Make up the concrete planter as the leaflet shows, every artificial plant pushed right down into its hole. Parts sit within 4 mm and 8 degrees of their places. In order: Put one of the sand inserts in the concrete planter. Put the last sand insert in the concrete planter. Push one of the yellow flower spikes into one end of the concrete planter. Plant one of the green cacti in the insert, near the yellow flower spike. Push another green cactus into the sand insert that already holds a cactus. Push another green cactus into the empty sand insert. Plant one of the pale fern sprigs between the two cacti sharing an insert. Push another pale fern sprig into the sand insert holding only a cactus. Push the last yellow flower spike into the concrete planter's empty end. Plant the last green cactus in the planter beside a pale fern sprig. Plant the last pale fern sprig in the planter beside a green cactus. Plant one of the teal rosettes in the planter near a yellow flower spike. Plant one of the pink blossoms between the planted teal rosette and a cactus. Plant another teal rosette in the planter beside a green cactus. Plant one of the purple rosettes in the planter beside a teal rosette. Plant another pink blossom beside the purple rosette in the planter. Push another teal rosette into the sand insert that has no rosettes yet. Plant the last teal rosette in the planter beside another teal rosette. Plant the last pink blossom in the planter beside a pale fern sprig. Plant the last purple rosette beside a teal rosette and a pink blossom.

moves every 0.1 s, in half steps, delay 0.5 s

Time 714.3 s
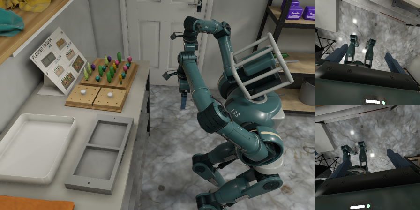C541 R543669530500600500501500600110e593644577 L532680468499600500501500600110e549640396

hold
R500496500 L500496500
R500484500e500484500 L500484500e500484500
R500468500e500468500 L500468500e500466500
R500454500e500456500 L500454500e500456500
R500446500e500454497 L500446500e501454501
R500450500e500454497 L500450500e501456501
R500456500e500456500 L501456501e500458500
R500460500e500458500 L500460500e500458500
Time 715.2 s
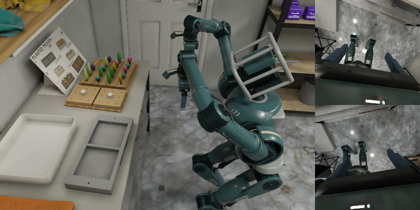C541 R542667530500600500501500600110e593643577 L532678468499600500501500600110e550639396

R500458500e500458500 L500458500e500458500
R500458500e500458500 L500458500e500458500
R500458500e500458500 L500460500e500458500
R500460500e500458500 L500460500e500458500
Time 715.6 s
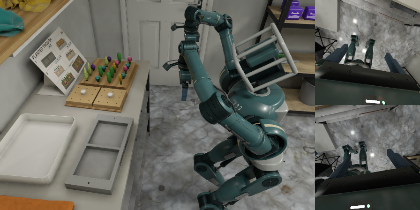C541 R543656530500600500501500600110e593633576 L532667468499600500501500600110e550630396

R500470500e500462503 L500468500e497462497
R500484500e501476504 L500482500e497474497
hold
R500500500
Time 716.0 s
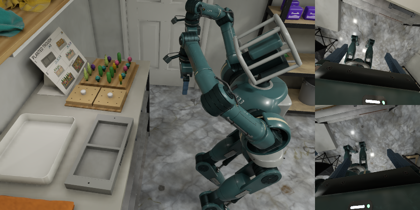C541 R543648530500600500501500600110e593624576 L532658468499600500501500600110e550621396

hold
hold
hold
B502499504
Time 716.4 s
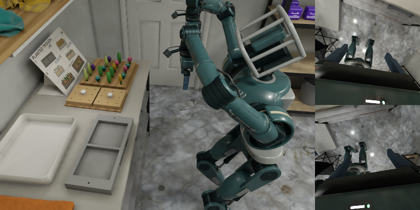C541 R543642530500600500501500600110e593617577 L532653468499600500501500600110e549613396

L500500500 B507498513
B514497524
B521496536
B527494547
B532493557
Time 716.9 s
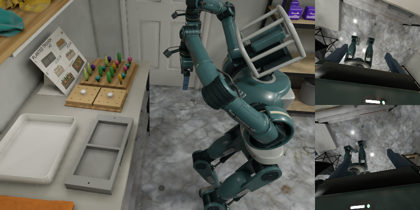C541 R543642530500600500501500600110e593617577 L532653468499600500501500600110e549613396

B536492565
B540492571
B543492577
B545492580
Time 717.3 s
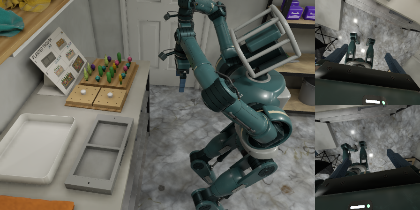C541 R531642525499600500493500600110e581617576 L526653462499600500493500600110e549613393

B546491582
B546491581
B545492579
B543492576
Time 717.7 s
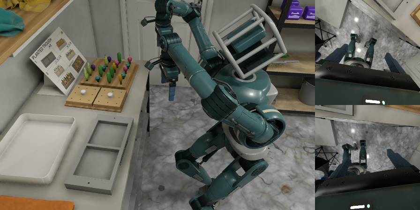C541 R504642509500600500474500597110e545617570 L511653447499600499474500597110e547613383

B539492570
B535493562
B530494553
B524495543
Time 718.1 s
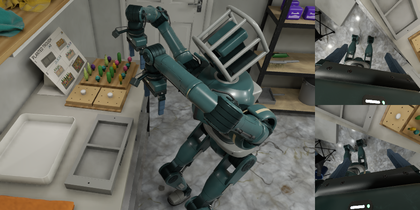C541 R477642484500600500452500588110e503617552 L498653425499600499452500588110e548613372

B517496532
B511497520
hold
hold
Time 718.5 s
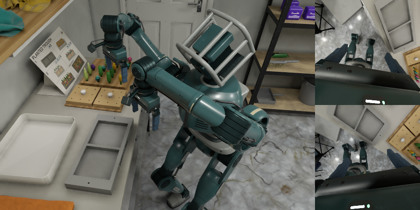C541 R459642458500600500436500577110e470617529 L491653404500600499436500577110e551613361

hold
hold
hold
R492498503500502500460 L513500490
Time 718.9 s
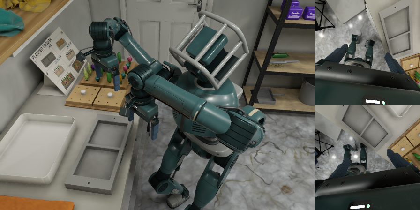C541 R453642446500600500430500571110e456617515 L490653395500600499430500571110e553613357

R480502509500504500460e487516501 L527500479
R460524514500506500460e466544506 L547500462
R441552520500510500460e460564514 L562500449
R431572524500516500468 L569500442
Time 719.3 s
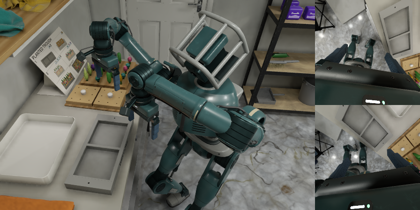C541 R453642446500600500430500571110e455617515 L490653395500600499430500571110e553613357

R431578527500518500500 L571500443
R431580527500520500500 L571500443e573514463
R429582528501522501500e483564525 L571500443e578516467
R431580530501524501500 L571500443e576522472
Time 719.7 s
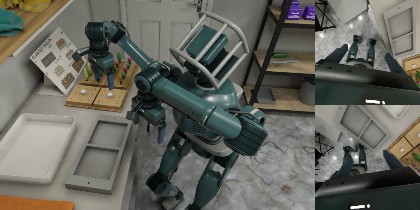C541 R447645448500600500432500574084e452621516 L497653390499600499430500571110e558614353

R431578535499524501500 L571500443e575528473
R431574544499526501500 L571500443e574530477
R435572554501528501500 L571498443e574530483
R436566564501528501500 L571500443
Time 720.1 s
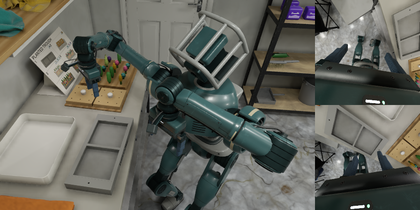C541 R432662454500600500443501582056e447634521 L512653377499600499430500571110e574617343

R441558574500528500500 L569500442e576530494
R446548585500528500500 L566500445e574522503
R452540593501530501500 L562500452e564522504
R458530599501530501500 L547500465
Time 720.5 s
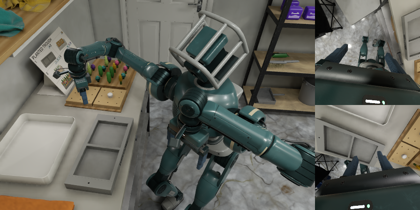C541 R418678462500600499459501591056e446647527 L526653366499600499430500571110e590622337

R463522602501528501500 L528500477
R469514608501528501500e527542527 L511500489
R473506609501526501500e528528525
R476502612501526501500e528514525
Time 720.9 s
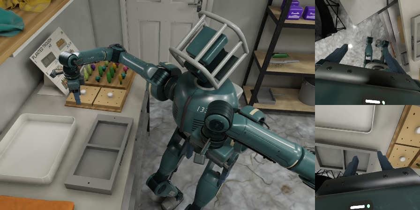C541 R406690478500600500478500598056e448659533 L541653354499600500430500571110e606629336

R478502610501526501500e525504523
R478506610500524500500e523498520
R480516605500522500500e520498517 L500498500
R480538596501520501500e521494518
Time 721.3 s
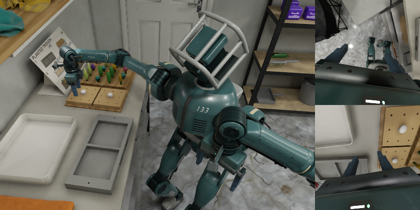C541 R399694500500600500499500600056e454669539 L546653350500600499430500571110e612632336

R483560582501518501500e524496518
R489572554501514501500 L500500500
R493574530501512501500
R497556511501508501500
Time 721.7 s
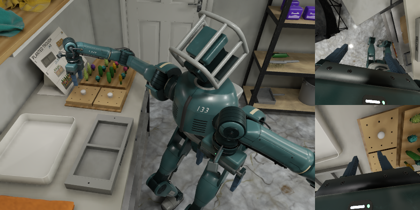C541 R395696523500600499517501599056e459671544 L546653350500600499430500571110e612632336

R499536504500504500500
R500518500
hold
hold
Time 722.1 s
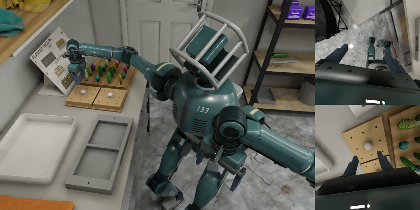C541 R392709538500600500529500596056e464671548 L546653350500600499430500571110e612632336

hold
R499516499
R497534497
R497552497
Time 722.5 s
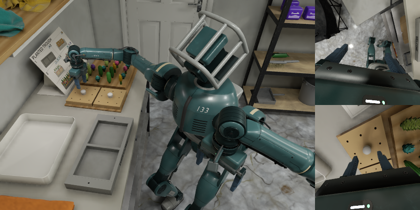C541 R391716538500600500532500595056e465671549 L546653350500600499430500571110e612632336

R499560499499500501500
R500550500
R501534501
R500516500
hold
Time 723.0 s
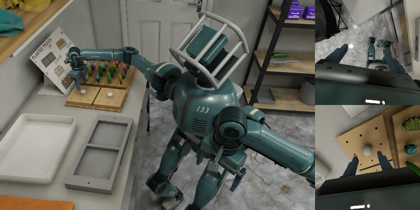C541 R391719538500600500531500595056e465671549 L546653350500600499430500571110e612632336

hold
R499498499500500500460
R499498499500500500460
R500500500500500500460
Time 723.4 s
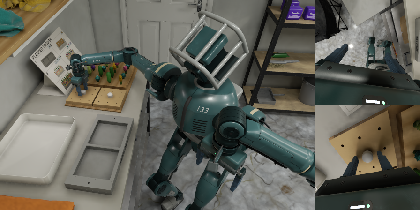C541 R391729538499600500532500595056e466671549 L546653350500600499430500571110e612632336

R500500500500500500460
R500500500500500500466e499510499
Re499510499
R500498500
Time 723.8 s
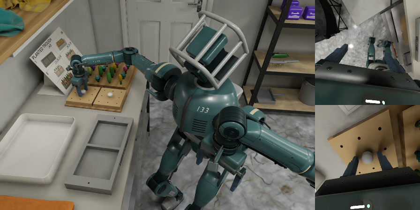C541 R391730538499600500532500595052e466671549 L546653350500600499430500571110e612632336

R501484499
R501466499
R500436497
R503418494
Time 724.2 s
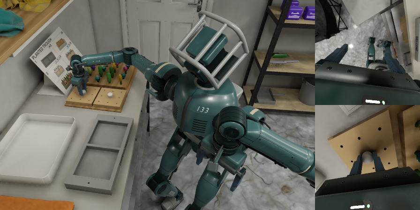C541 R391730538499600500532500595031e466672549 L546653350500600499430500571110e612632336

R508428475
R518452450
R527476425
R534492407e499506499
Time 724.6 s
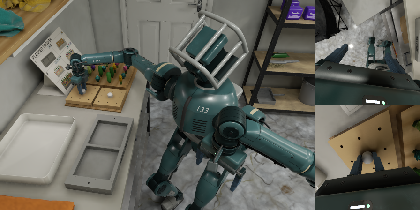C541 R391727538499600500532500595030e466672549 L546653350500600499430500571110e612632336

R537498398e497508497
R537498392
R538500394
R539500392
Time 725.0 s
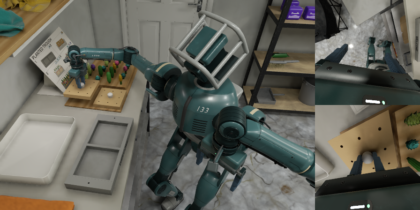C541 R393713533499600500532500595030e466671549 L546653350500600499430500571110e612632336

R538500397
R538500394
R537498395
R537498395
